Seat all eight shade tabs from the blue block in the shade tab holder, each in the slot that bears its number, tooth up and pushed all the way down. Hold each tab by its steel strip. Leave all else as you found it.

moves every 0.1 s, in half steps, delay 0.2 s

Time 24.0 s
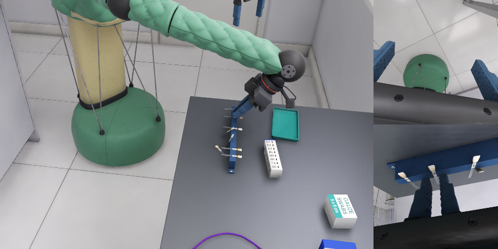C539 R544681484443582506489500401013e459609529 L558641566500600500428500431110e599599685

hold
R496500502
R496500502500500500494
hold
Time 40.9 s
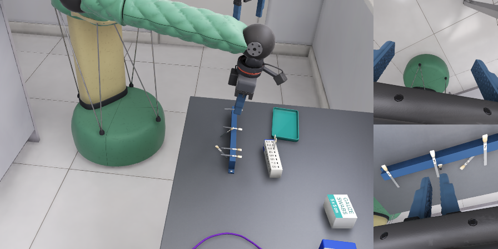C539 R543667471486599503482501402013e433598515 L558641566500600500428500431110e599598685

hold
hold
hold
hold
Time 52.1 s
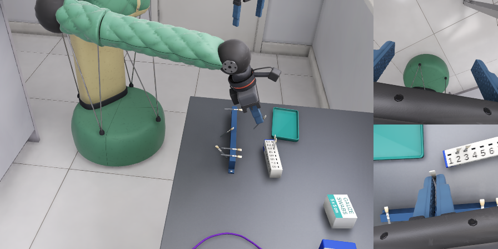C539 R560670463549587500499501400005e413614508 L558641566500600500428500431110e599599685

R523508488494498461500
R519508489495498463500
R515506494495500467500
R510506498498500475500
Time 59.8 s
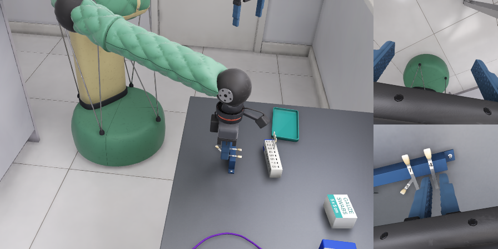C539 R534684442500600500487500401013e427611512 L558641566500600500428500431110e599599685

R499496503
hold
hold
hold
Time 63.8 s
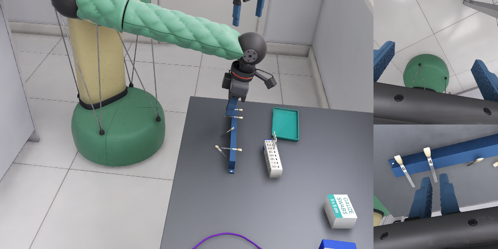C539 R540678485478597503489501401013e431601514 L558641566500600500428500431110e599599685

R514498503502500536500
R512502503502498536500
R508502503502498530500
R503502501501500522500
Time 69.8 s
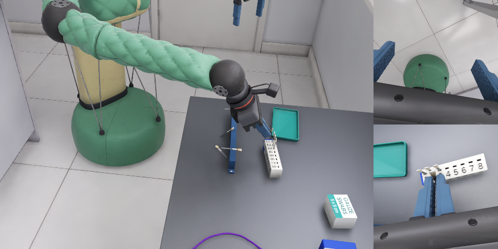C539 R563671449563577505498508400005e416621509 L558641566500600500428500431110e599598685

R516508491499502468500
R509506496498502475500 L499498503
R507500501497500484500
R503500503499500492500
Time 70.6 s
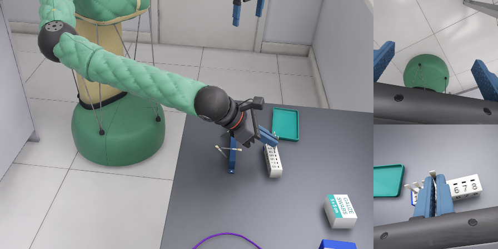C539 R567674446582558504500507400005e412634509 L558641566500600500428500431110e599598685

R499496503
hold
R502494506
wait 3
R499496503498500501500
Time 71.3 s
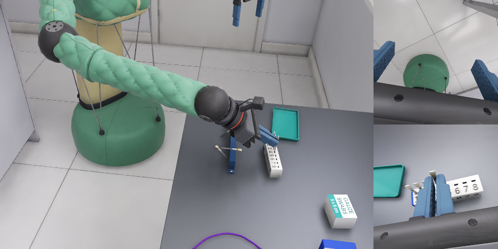C539 R567674446582558504500507400005e412634509 L558641566500600500428500431110e599598685

R499498503
R499500503498500501500
R499502503
R499502503
R499502503
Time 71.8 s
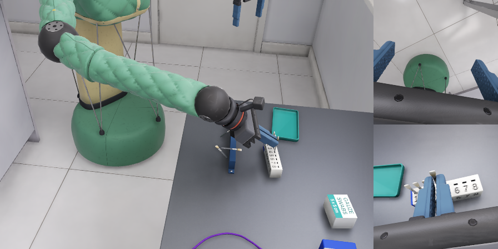C539 R567675446581558503500506400005e412634509 L558641566500600500428500431110e599598685

hold
hold
hold
R499498503501500497500
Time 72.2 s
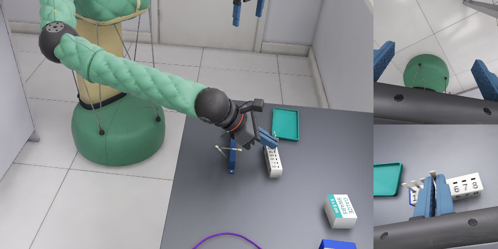C539 R567676446581558503500506400005e413635509 L558641566500600500428500431110e599598685

R497502503502500495500
R497508503500502496500
R500506504497500499500
R500510504494500502500
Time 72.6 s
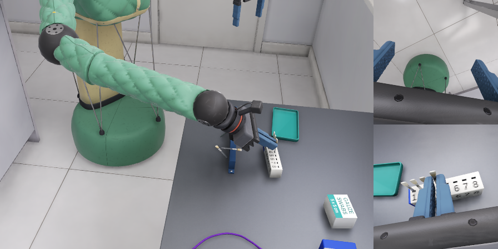C539 R567677446583556503500507400005e412637509 L558641566500600500428500431110e599598685

R502512504493500503500
R502508504
R500504504496500502504
hold
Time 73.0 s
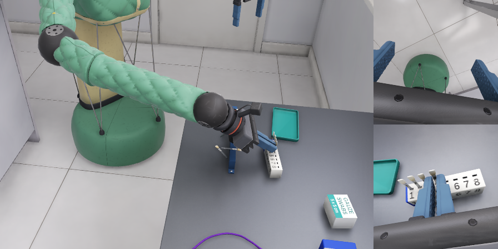C539 R567680447582557502500503400005e412637509 L558641566500600500428500431110e599598685

R499494503
hold
hold
R499496503
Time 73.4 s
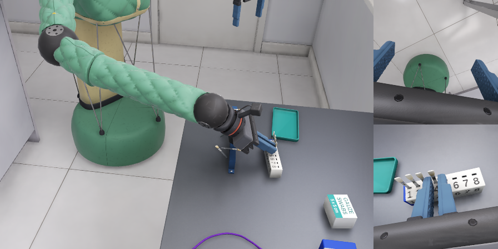C539 R567680447582557501500502400008e412637509 L558641566500600500428500431110e599598685

hold
hold
hold
hold
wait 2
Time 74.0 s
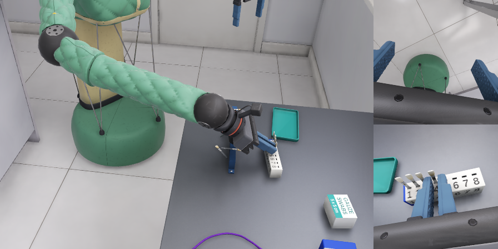C539 R567680446582557501500502400008e412637509 L558641566500600500428500431110e599598685

hold
R493494503
R486492502496498502505
R481484502479492507500
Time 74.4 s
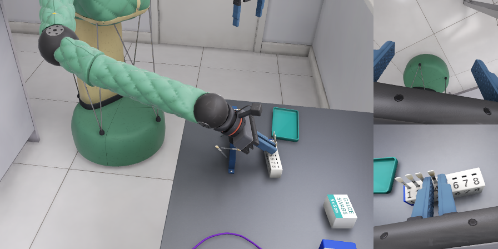C539 R567680447582557501500502400008e411637509 L558641566500600500428500431110e599598685

R481478502459482511500
R475474502444474516500
R465478504434468520500
R459480507432464525500
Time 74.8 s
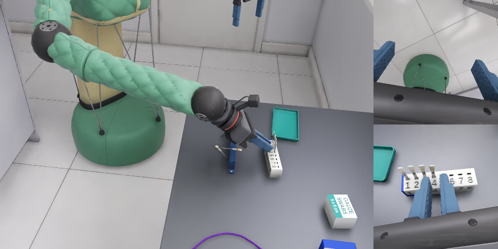C539 R562677446578563495512477404013e406632507 L558641566500600500428500431110e599598685

R451486508433462527500
R449492513435460530500e484464494
R445498515438458533500e485462496
R448502516441458534500
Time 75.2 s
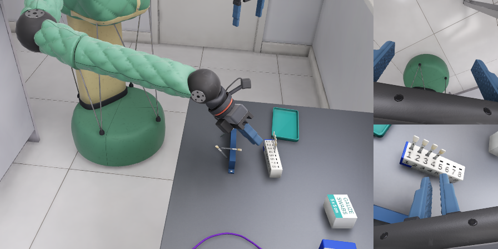C539 R553675448568571481544441432013e398622505 L558641566500600500428500431110e599598685

R448506516443458535500
R449514518445456539500
R453514518448454542500
R458520518450452546500
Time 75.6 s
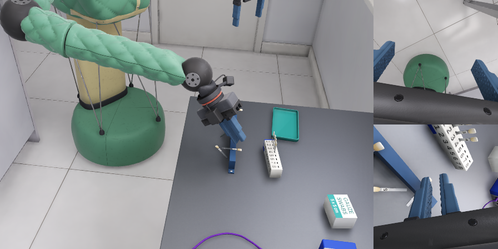C539 R542677451556577469575437478013e391614504 L558641566500600500428500431110e599598685

R462522518453454547500e525472502
R470526515456454549500
R477526512459454551500
R488522512468462542500
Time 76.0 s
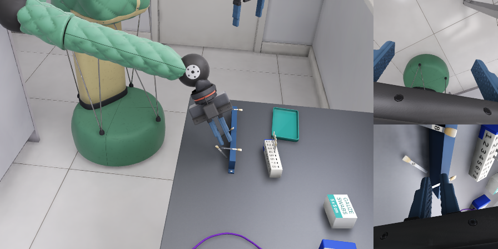C539 R534683454541581458591468526013e391607505 L558642566500600500428500431110e599599685

R492518508476470534500
R498510505485480522500
R502504504494490511500
R499500503
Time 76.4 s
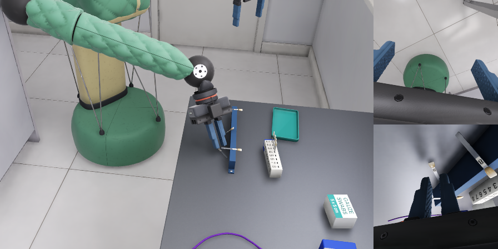C539 R532687455531582451586498550013e396603505 L558641566500600500427500431110e599599685

hold
hold
hold
R501502502498500501500
R501508502
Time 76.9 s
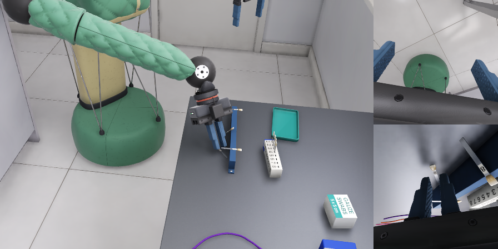C539 R532688455530582451586500551013e396603505 L558641566500600500428500431110e599599685

R502508504
R500504504
hold
hold
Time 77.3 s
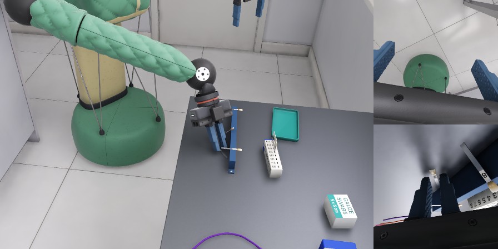C539 R532690455529582451586500551013e397604505 L558641566500600500428500431110e599599685

R499498503500500500494
hold
hold
R498498501500500500497
hold
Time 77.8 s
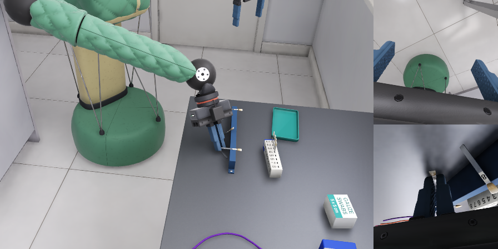C539 R532690455530582451586500552005e397604505 L558641566500600500428500431110e599599685

hold
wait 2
R494492502
R486484504
R474472505
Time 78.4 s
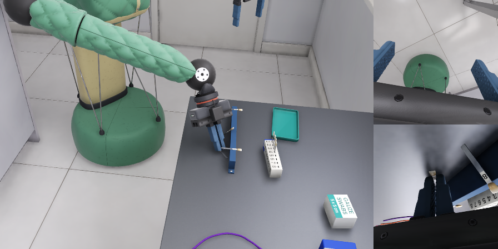C539 R532690455530582451586500552004e397604505 L558641566500600500428500431110e599599685

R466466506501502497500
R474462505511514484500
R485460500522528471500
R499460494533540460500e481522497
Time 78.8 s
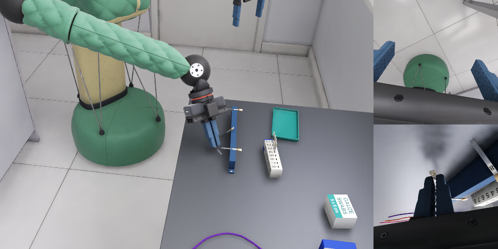C539 R527685456530582451587498550004e389602505 L558641566500600500428500431110e599599685

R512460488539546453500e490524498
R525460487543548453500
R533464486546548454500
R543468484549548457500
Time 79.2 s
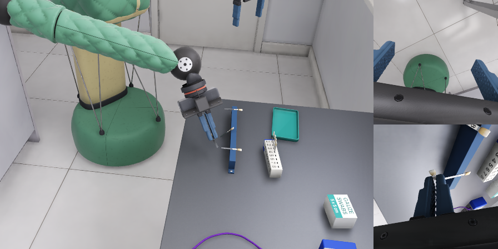C539 R528677454542582460591462518004e383606504 L558641566500600500428500431110e599599685

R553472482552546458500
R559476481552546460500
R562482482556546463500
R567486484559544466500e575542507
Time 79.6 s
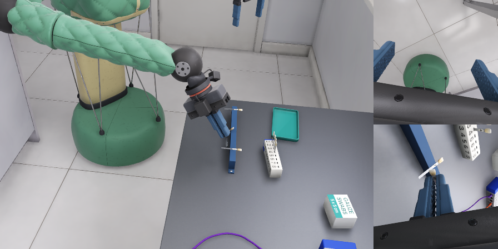C539 R537672449556579473572438469004e388613504 L558641566500600500428500431110e599599685

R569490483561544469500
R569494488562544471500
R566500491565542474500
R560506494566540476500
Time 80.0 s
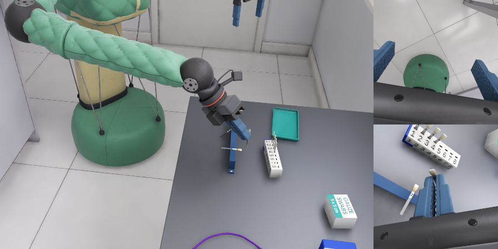C539 R551670445567573486540449424004e400620505 L558641566500600500428500431110e599598685

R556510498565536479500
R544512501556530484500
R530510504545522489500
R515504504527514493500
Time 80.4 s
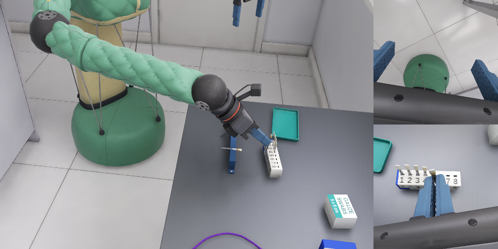C539 R564672443577564500509488401004e413629509 L558641566500600500428500431110e599598685

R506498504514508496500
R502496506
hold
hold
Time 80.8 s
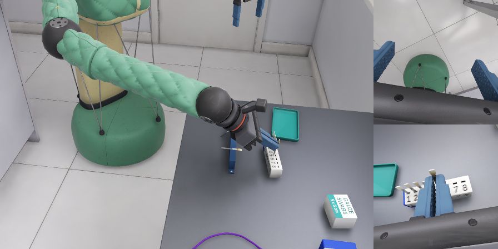C539 R567674443580560504500506400004e416631510 L558641566500600500428500431110e599598685

hold
R499494503499500494500
R497492503499500487500
R498496501498500486500
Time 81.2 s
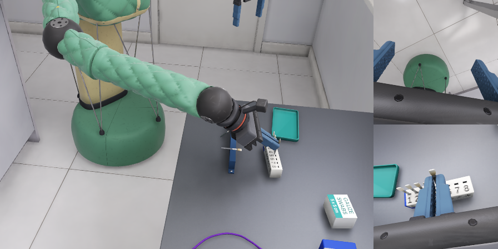C539 R567674443581559504500506400004e415632510 L558641566500600500428500431110e599598685

R501496502497502488500
R502498504499502492500
hold
hold
